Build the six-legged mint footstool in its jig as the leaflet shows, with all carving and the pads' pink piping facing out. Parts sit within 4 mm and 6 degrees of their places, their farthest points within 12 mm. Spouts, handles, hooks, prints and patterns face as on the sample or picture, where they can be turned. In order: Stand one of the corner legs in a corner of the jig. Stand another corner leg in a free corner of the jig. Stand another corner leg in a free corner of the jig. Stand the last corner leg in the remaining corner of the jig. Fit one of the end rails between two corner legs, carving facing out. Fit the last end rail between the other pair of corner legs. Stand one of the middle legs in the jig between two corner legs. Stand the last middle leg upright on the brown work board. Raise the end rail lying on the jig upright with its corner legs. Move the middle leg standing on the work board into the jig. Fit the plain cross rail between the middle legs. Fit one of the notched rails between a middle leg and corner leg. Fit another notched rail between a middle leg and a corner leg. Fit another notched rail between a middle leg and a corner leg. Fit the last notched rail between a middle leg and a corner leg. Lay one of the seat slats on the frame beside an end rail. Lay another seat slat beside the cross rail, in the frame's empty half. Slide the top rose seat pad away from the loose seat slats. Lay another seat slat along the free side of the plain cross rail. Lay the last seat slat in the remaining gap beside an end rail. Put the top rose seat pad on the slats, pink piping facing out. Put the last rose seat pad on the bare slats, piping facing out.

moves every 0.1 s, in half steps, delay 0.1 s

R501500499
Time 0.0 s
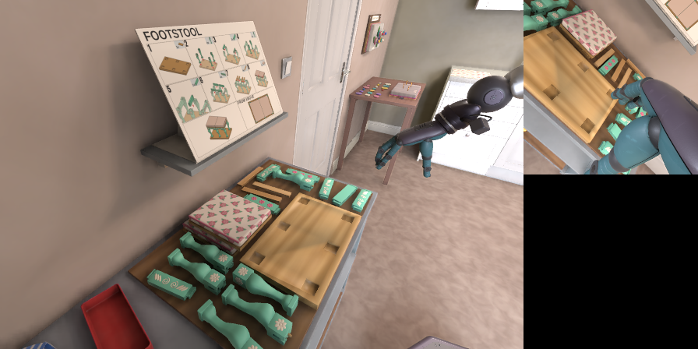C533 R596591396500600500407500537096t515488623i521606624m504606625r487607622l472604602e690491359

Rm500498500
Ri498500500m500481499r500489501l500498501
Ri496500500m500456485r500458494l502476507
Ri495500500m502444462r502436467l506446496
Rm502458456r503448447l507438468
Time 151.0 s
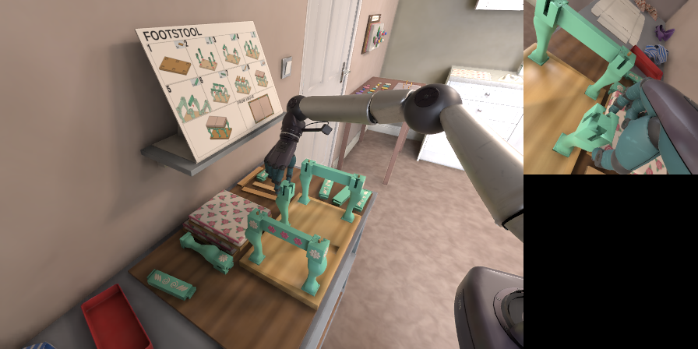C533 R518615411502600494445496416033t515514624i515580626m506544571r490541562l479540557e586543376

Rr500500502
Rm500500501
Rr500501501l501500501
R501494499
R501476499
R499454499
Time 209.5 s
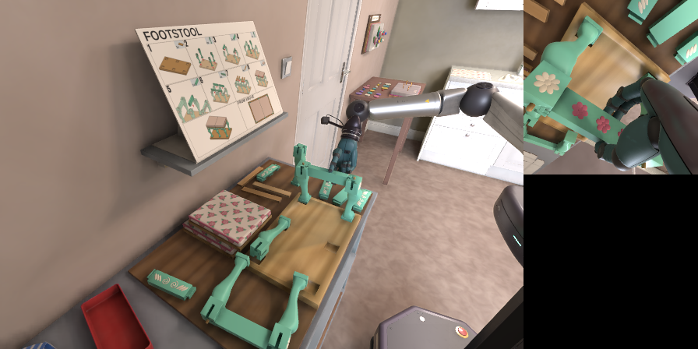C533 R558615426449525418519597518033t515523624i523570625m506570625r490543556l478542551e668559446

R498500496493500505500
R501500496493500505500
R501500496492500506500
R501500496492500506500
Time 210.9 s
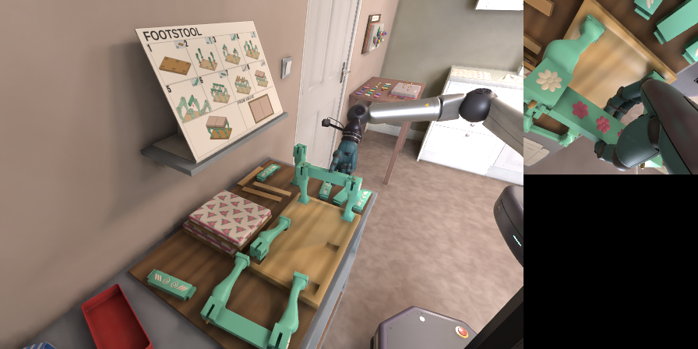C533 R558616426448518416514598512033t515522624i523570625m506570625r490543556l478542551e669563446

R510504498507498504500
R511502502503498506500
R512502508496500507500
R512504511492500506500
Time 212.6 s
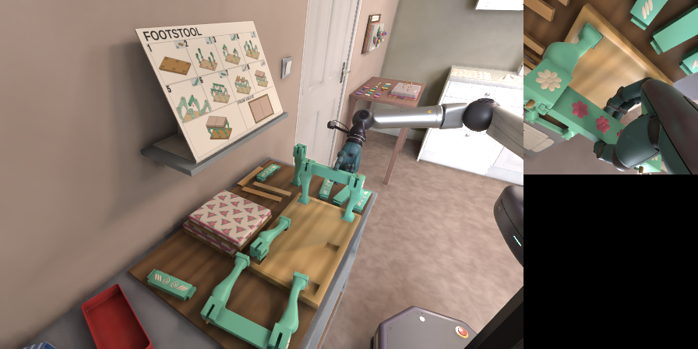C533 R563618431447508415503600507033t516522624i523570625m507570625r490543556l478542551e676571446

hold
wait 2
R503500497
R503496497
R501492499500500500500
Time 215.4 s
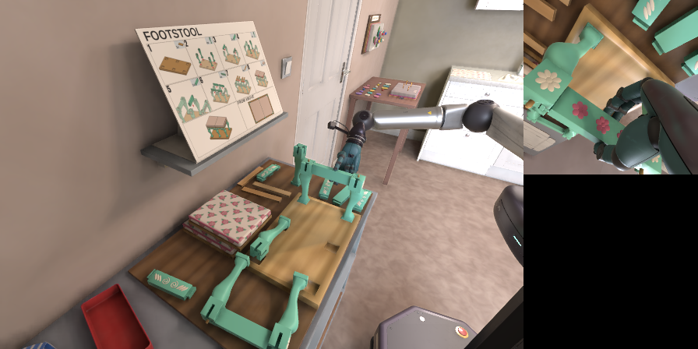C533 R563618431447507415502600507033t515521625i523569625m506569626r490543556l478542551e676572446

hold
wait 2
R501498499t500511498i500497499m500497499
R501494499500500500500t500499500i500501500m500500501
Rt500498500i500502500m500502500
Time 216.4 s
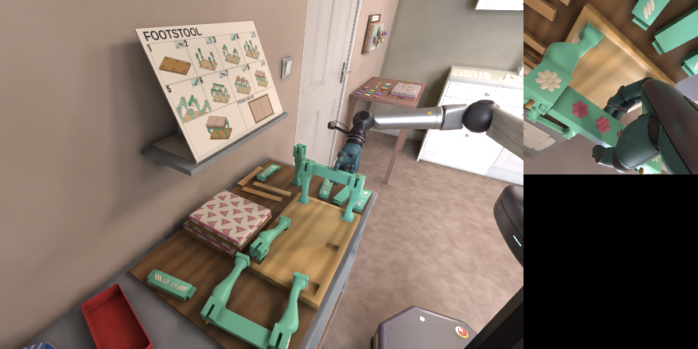C533 R563618431447507415502600507044t515515625i523574625m506574625r490543556l478541551e677572446

Rt500499500r500499504l500499503
Rr500500502l500500502
Rt500501500i501500500m500499500r500500502l500500502
hold
Rr500500502
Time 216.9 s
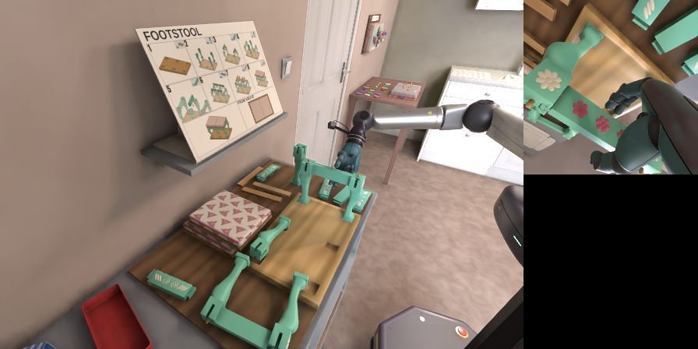C533 R563618431447507415502600507059t515510624i523583626m507584625r490540562l478539556e677572446

Rr500500502l501500502
Rr500500502
Rr500500502
Rl500500501
R506498505
R515496519
R523496532
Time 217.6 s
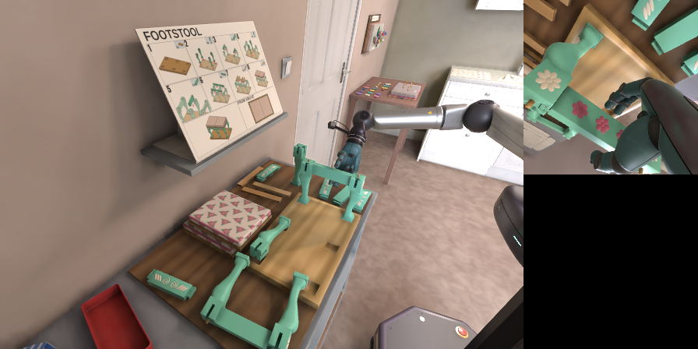C533 R564618432447507415502600507059t515510624i524584626m506584625r490540566l479539559e677572446

R526494537
R521496530
R514496518
hold
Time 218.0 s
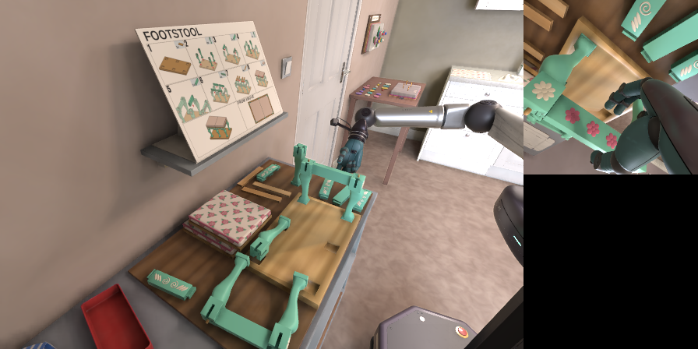C533 R567617437447507416502600507059t515510624i524584626m506584625r490540566l479539559e678572446

hold
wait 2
Rt500498500i499503500m499495499
Rt500491501i496511501m499479490
Rt500483500i494515500m499466472
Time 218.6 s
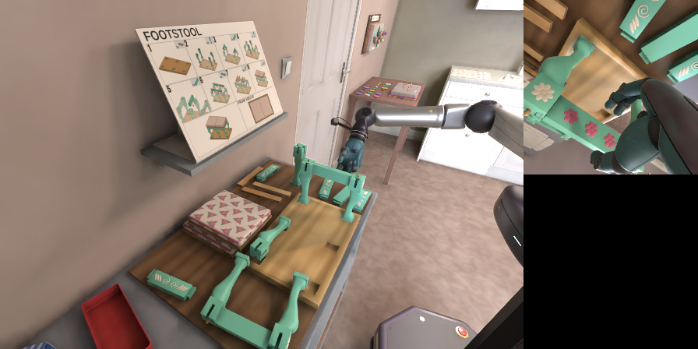C533 R568617438447507415502600507059t515510624i524584626m506583625r490540566l479539559e679572446

Rt500481499i494515499m500467458
Rt500486498i495511497m501482463
Rm501494477
hold
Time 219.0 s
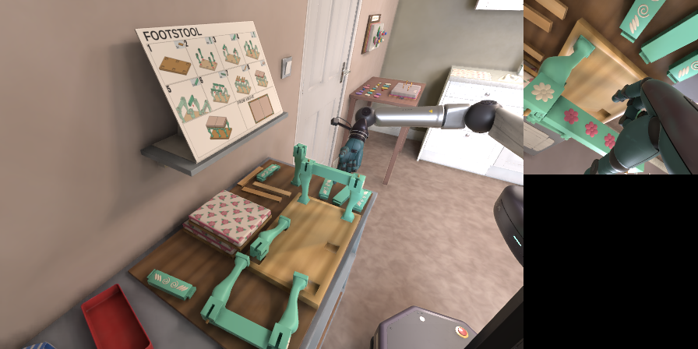C533 R568617438447507415502600507070t515489623i516603625m506545580r490540566l479539559e679572446

Rm500499496
hold
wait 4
R508490510510498501500t500505502i499490502
R514476521520496502500t500512502i499482502
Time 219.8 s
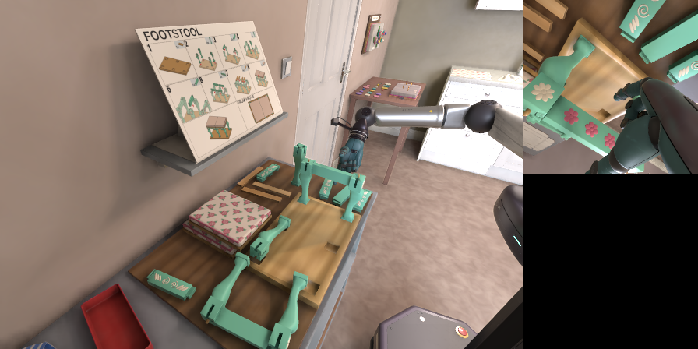C533 R568617438447507415502600507072t515488623i516605624m506543574r490540566l479539559e679572446

R511454526533494500500i500483501e508436497
R502434521540492498500t500512500i500488500e500414494
R485420505544490497500i500490500
R468414487545488498500i500495500
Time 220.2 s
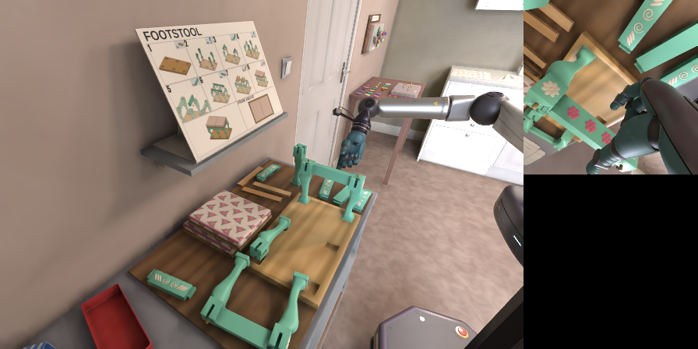C533 R569613442449517416501598519053t515498625i515588625m506543574r490540566l479539559e679564446

R453416471545486498500t500503498i500495500
R443422456542482498500t500510500i500498500
R432434444542478498500t500504501i500495500
R425446434541476500500t500504500i500499500
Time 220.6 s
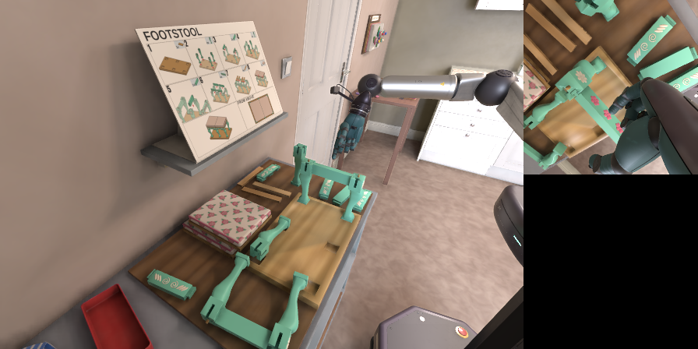C533 R563599439457542420499588547040t515507624i515580625m506543574r490540566l479539559e673548444

R420460427540476501500t500503500
R419472420538474503500t500502499i500502500
R418484417538472503500t500499500i500501500
R417496416537472504500t500506499i500493499m500500499r500500499l500500499
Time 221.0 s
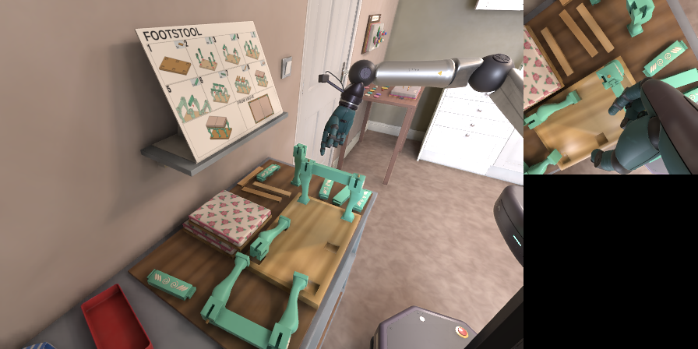C533 R550592428468560427491575565034t515512625i515579625m506543574r490540566l479539559e660538439

R418508414536472505500t500502500i500501500m501500500r500500501l501500500
R418518414536472505500i500502500
R420526413536470508500m500500501r500500501l500500501
R421534414536470508500i500501500
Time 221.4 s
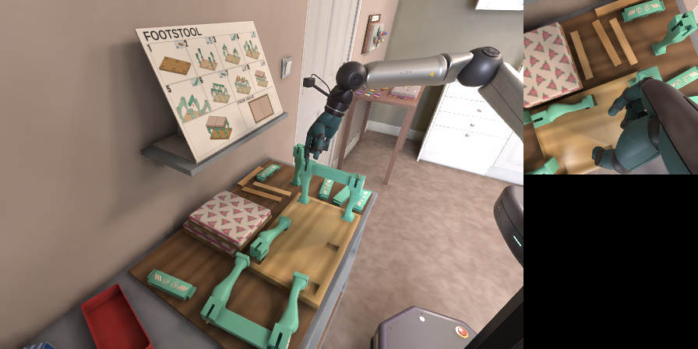C533 R536593414478574437477559577031t515515624i515578625m507543574r490540566l479539559e645533433

R424542417534470510500
R426550418533470511500
R430558422532468513500
R433562425530468514500
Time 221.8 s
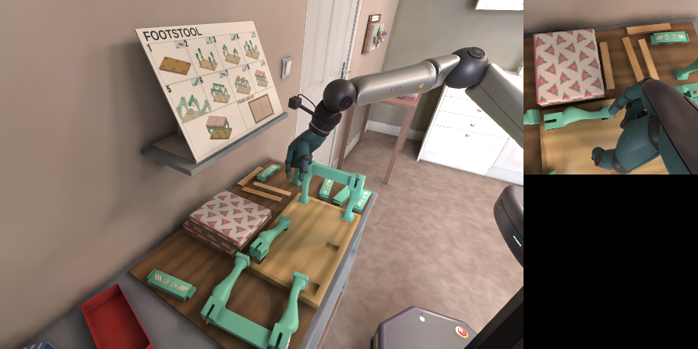C533 R523601400484585449460541582032t515514624i515579625m506543575r490540567l478539560e630533426

R437568429529466516500
R443572432528466517500
R446576437525464517500
R452580443521464519500
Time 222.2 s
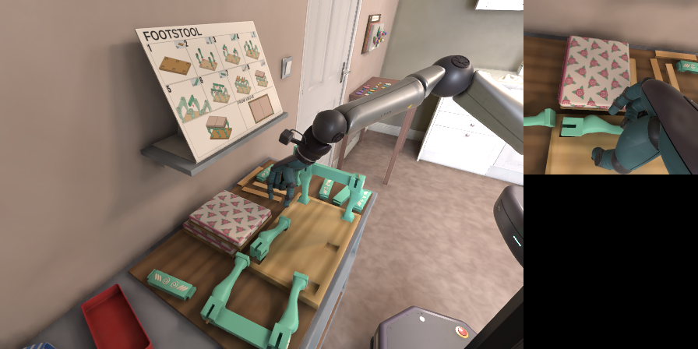C533 R512612388485591462441523577032t515514624i515579625m506543575r490540567l478539560e618537419

R458582451519462520500
R467580459516464520500
R477570471512468516500
R486558482509474514500
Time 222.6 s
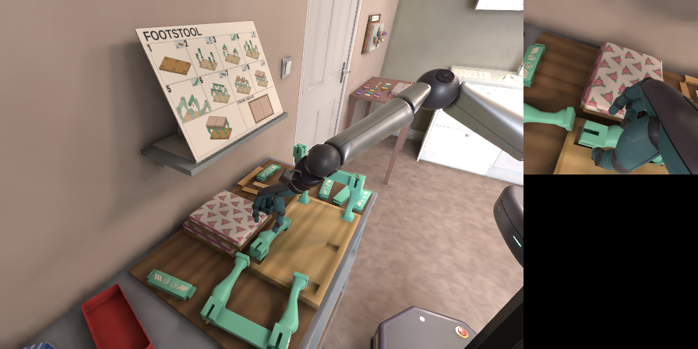C533 R504625380483593469425509566032t515514624i515579625m506543575r490540567l478539560e610544415

R495536490
R498518496503492506500
hold
hold
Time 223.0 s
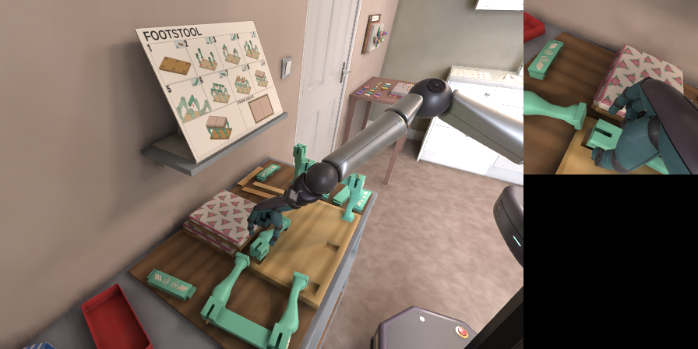C533 R502634377481594471416500555032t515514624i515579625m506543575r490540567l478539560e608549415

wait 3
R503496503
hold
R503496503
R503498503
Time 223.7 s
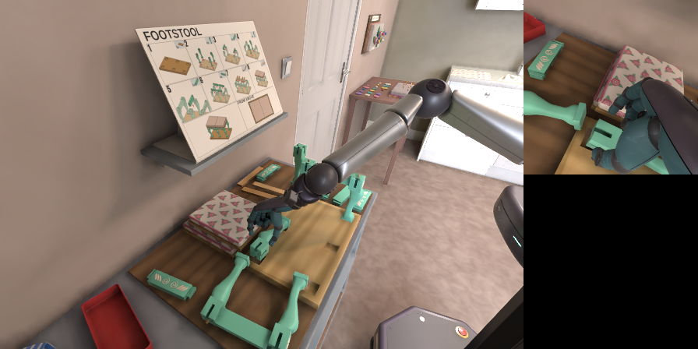C533 R501634377480594471416499555032t515514624i515579625m506543575r490540567l478539560e608549415

hold
hold
hold
R500514500503502497500
R497530500504504496500
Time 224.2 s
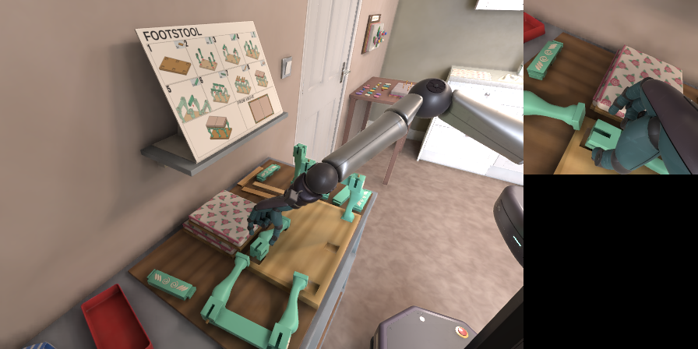C533 R502634377480594471416499555032t515514624i515579625m506543575r490540567l478539560e608549415

R496540499
R499540499
R503538500501500499500
R504534501
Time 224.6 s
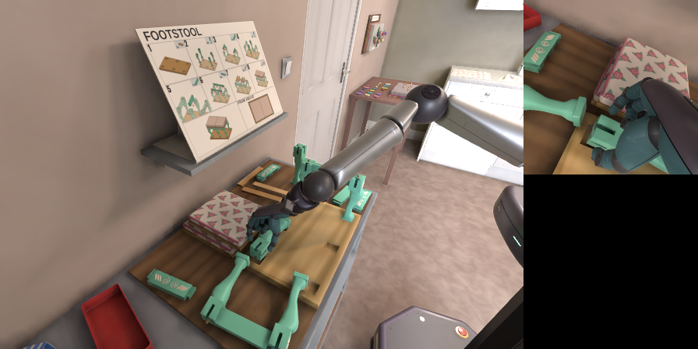C533 R501640377482595473417500556032t515514624i515579625m506543575r490540567l478539560e606552413

R504524501
R503512500
hold
Rt500505500i500495500
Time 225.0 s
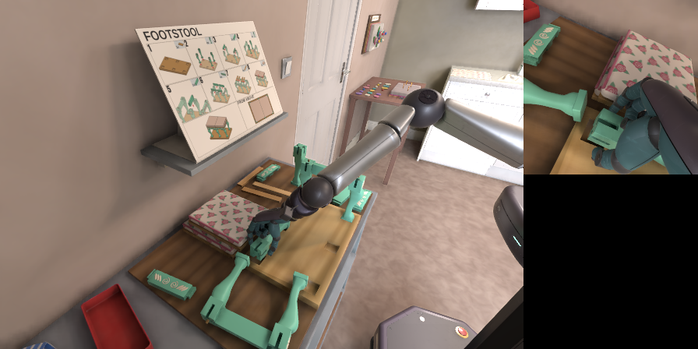C533 R501645378482595473417500556032t515514624i515579625m506543575r490540567l478539560e605554412

hold
Rt500505500i500495500
Rt500504500i500495500
Rt500504500i500495500
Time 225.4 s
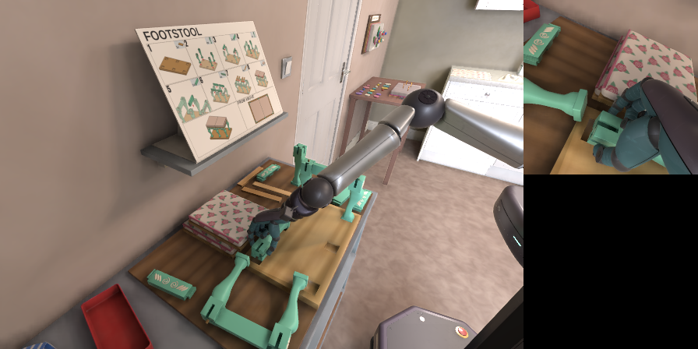C533 R501645377482595473417500556025t515519624i515575625m506543575r490540567l478539560e605555412

Rt500504500i500495500
R501498501t500504500i500498500
Rt500503499i500496499m500500499r500500499l500500499
Rt501506499i501492499m500500497r500500497l501500497
Rt500506499
Rt500507499i501492499m500500497r500500497
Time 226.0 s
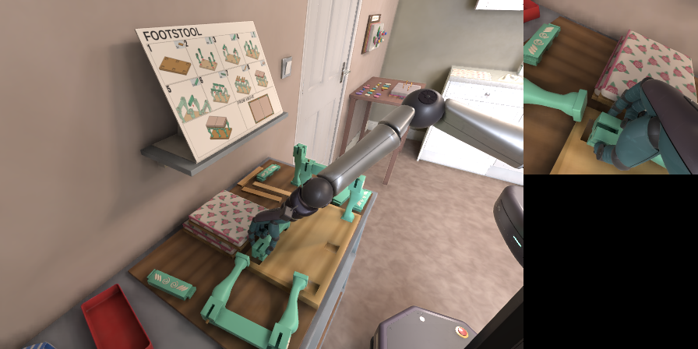C533 R501645378482595473417500556021t515521624i515571625m506543573r490540565l478539559e605555412

Rt500508499m500500497r500500497l501500497
Rm500500497r500500497
Rm500500497r500500497
Rm500500497r500500497l500501498
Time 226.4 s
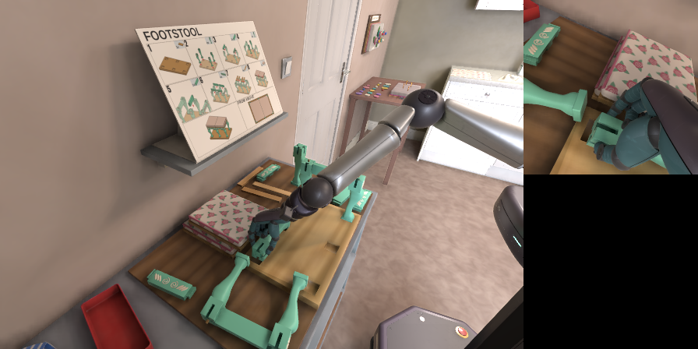C533 R501645378482595473417500556021t515521624i515570626m506543569r490540562l479539555e605555412

hold
Rm500500497r499501498
R503484500503500500500
R504456501506500497500m500501498l500501499
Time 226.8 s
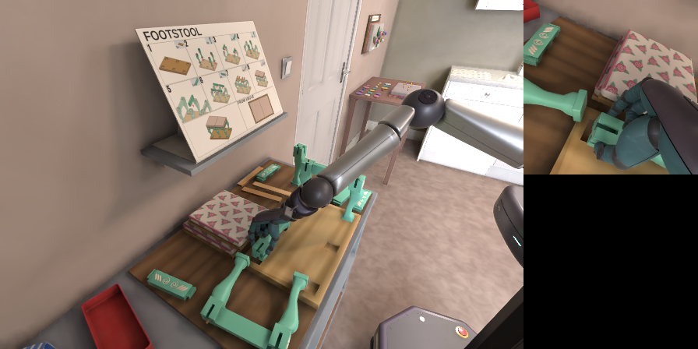C533 R501645378482595473417500556021t515521625i515570626m506543566r490541559l479540553e605555412

R507428507508500494500e511454497
R512408516512500492500r500501499e517444499
R518402528514500491500
R524402539514500491500
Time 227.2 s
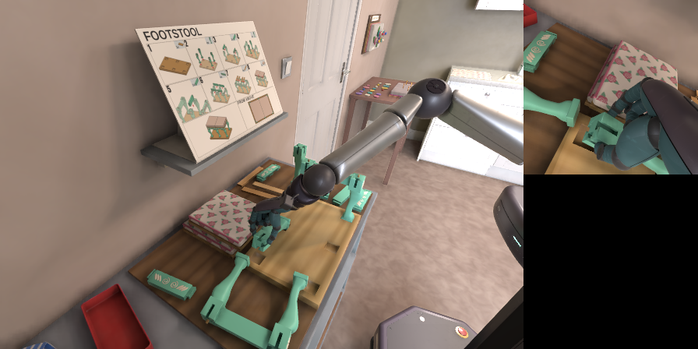C533 R502634379485597479417500556021t515522624i515571626m506544564r490541558l478541552e606548412

R533408549512500490500
R539416558512500490500
R545424566514500491500
R548434571514500491500
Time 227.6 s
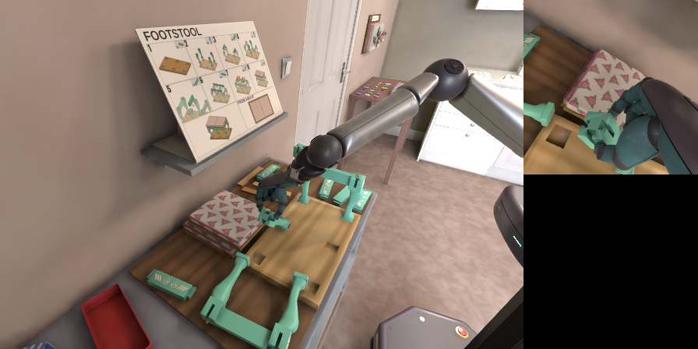C533 R507619388491599486417500556021t515522625i515571626m506544564r490542558l479541552e612537414

R552446577514500491500
R553458581512500490500
R552468580512500490500
R547478573511500491500
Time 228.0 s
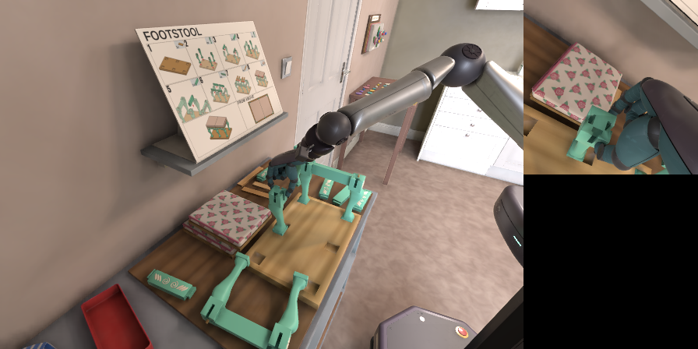C533 R516610402496600494417500556021t515522625i515571626m506544564r490542558l479541552e621529417

R538488554508500494500t502508498r500501499e530492517
R523494532
hold
hold
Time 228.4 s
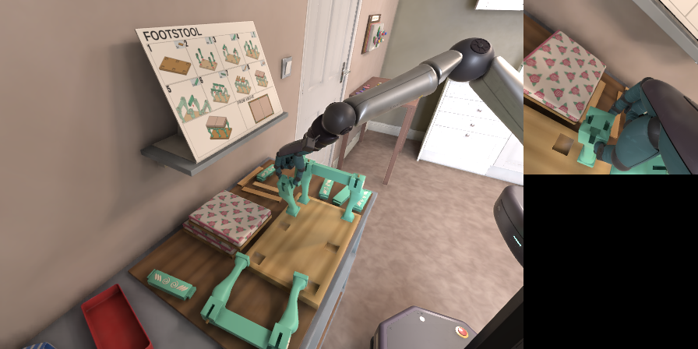C533 R521608411499600499417500556021t516522624i515571626m506544564r490542557l479541552e627527420

hold
hold
hold
R504504504496498504500t500515497i501485496m500500501r500500501
